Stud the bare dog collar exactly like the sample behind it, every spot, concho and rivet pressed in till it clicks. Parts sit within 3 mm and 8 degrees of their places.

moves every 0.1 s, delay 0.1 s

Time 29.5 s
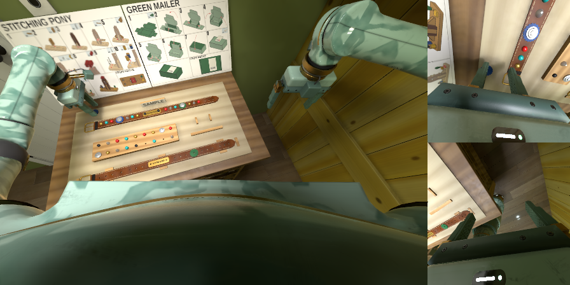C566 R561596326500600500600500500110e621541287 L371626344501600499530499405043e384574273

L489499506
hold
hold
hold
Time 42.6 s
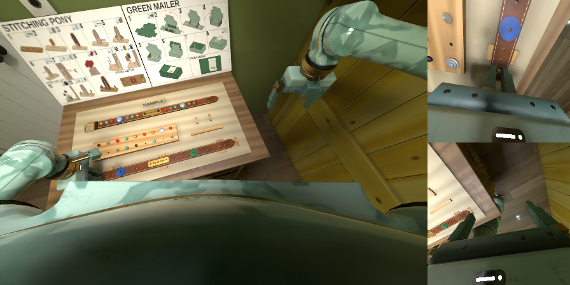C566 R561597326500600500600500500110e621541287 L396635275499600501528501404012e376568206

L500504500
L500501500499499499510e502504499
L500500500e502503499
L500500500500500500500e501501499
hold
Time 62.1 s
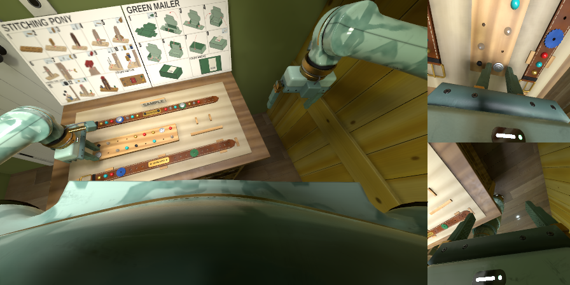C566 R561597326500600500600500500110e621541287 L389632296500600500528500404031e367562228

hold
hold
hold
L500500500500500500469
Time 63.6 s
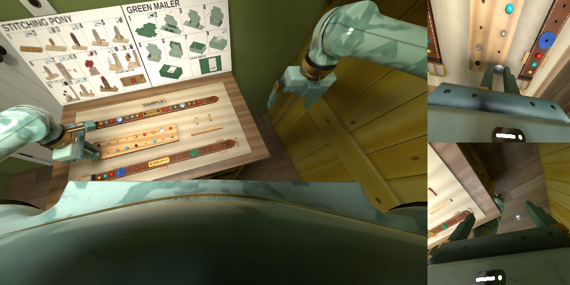C566 R561597326500600500600500500110e621541287 L393627293500600500528500404021e367559226

L537500476e502504493
L539502475
L536503477
L529504482
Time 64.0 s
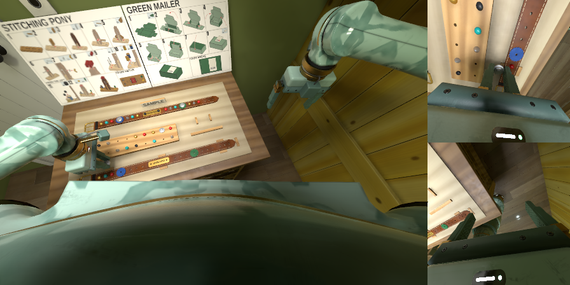C566 R561597326500600500600500500110e621541287 L408628283499600500528500404021e367560225

L517503490
hold
hold
hold
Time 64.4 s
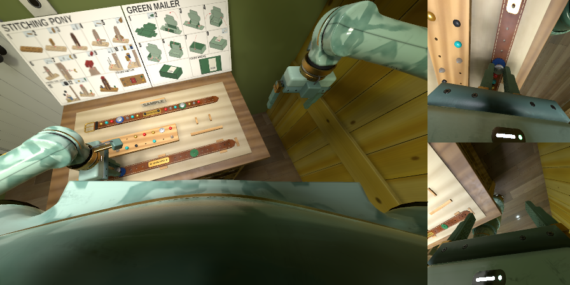C566 R561597326500600500600500500110e621541287 L414629280500600500528500404021e367561226

L500505499
L501510499
L501510499
L501508499
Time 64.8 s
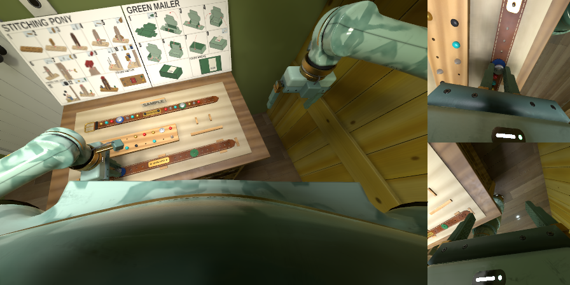C566 R561597326500600500600500500110e621541287 L414631279500600500528500404021e368563226

L500504500
hold
L500503501
L500505501
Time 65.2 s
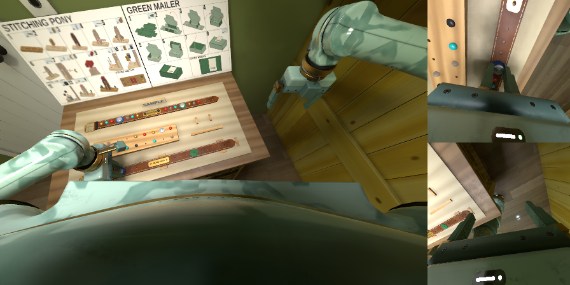C566 R561597326500600500600500500110e621541287 L415632279500600500528500404021e369564225

L500507500
L500510500
hold
hold
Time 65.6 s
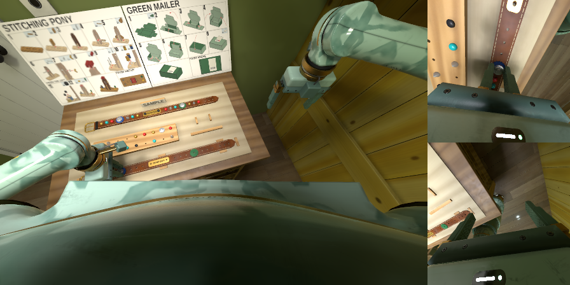C566 R561597326500600500600500500110e621542287 L414633280499600500528500404022e369565226

hold
L500503500e502506495
L500501500500500499510e501503496
L500500500500500500505
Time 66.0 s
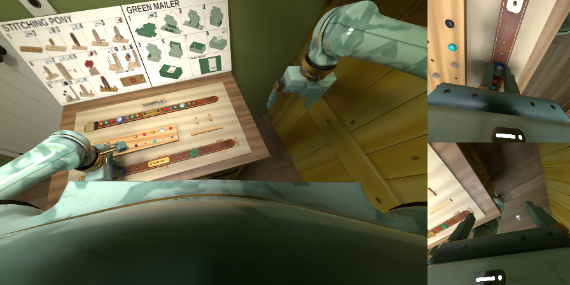C566 R561596326500600500600500500110e621541287 L415633279500600500528500404031e369565224

hold
hold
hold
hold
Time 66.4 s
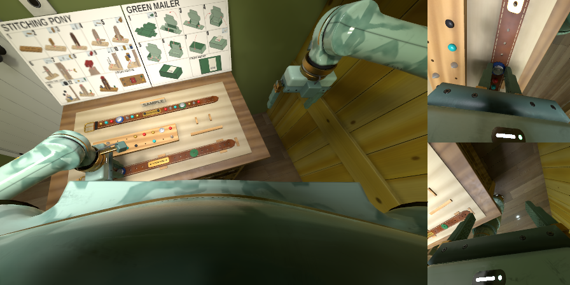C566 R561596326500600500600500500110e621541287 L415633279500600500528500404026e369566225

L499495500
L498492499500500500474
L499494499
hold
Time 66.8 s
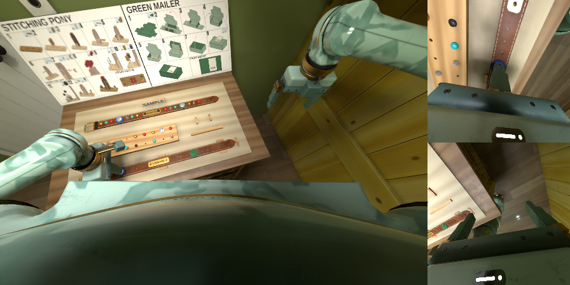C566 R561596326500600500600500500110e621541287 L414631279500600500528500404000e368563225

hold
hold
L500504500
L500508500
L500509499
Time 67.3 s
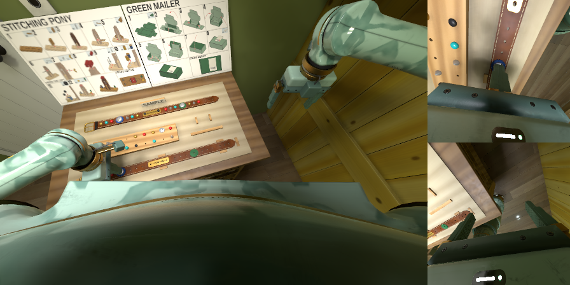C566 R561596326500600500600500500110e621541287 L414632279500600500528500404000e368564225

L500512499500500499500
hold
hold
L500504499
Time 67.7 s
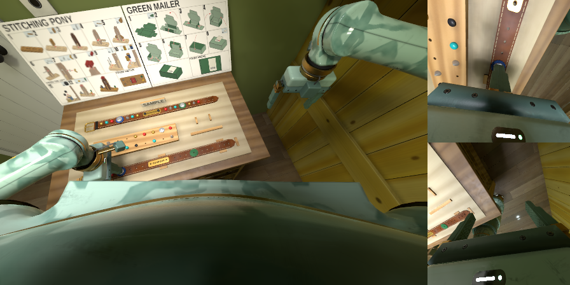C566 R561597326500600500600500500110e621541287 L414632280499600501528501404000e368564225

L499497501
L495490507e497494503
L490486514500500500522e495491507
L485490520
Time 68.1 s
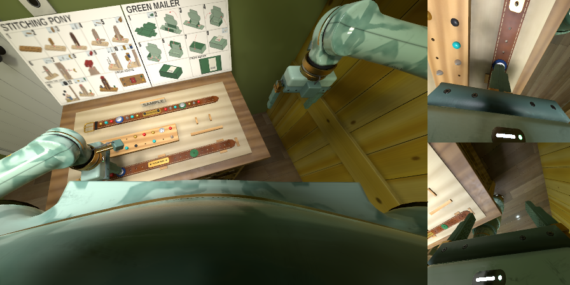C566 R561596326500600500600500500110e621541287 L413629281500600500528500404000e367561227

L482495526
L479498531
L477498533
L477500533e503510515
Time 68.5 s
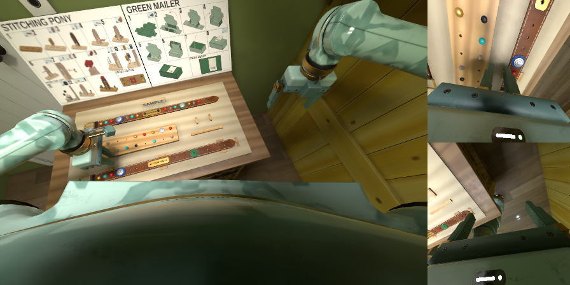C566 R561596326500600500600500500110e621541286 L406627291500600499528500404022e366560232

L478502532e506516514
L481503529
L485502523
L492501512
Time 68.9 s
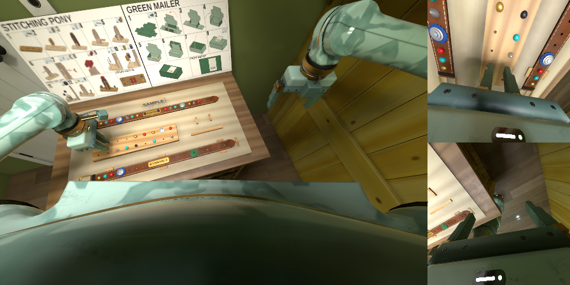C566 R561596326500600500600500500110e621541286 L396628305500600499528499404022e368565239

hold
L500500500
hold
L500501500
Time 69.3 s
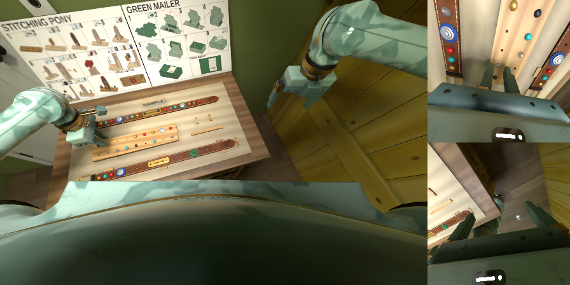C566 R561596326500600500600500500110e621541287 L394628308500600500528500404022e369566241

L500506500
L500511499
L500510499
L500507499
